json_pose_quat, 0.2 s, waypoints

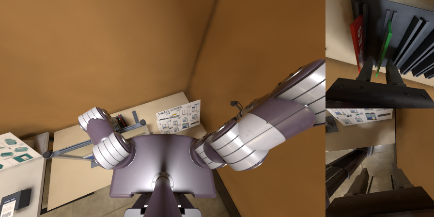R 195 -373 1229, -7 6 -100, 39 -91 -9, 59. L 401 465 799, 35 23 -91, -56 83 0, 34. Base. Head 0 62. Camera 6 1 1829, 47 0 -88, 0 -100 0
{"right": {"position": [0.195, -0.373, 1.229], "rotation": [0.039, -0.978, -0.202, 0.028], "gripper": 0.059}, "left": {"position": [0.401, 0.465, 0.799], "rotation": [0.205, -0.287, 0.934, 0.061], "gripper": 0.034}, "base": [0.000, 0.000, 0.000], "head": [-0.001, 1.081]}

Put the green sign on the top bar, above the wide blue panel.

{"right": {"position": [0.195, -0.372, 1.229]}, "left": {"gripper": 0.000}, "head": [0.001, 1.079]}
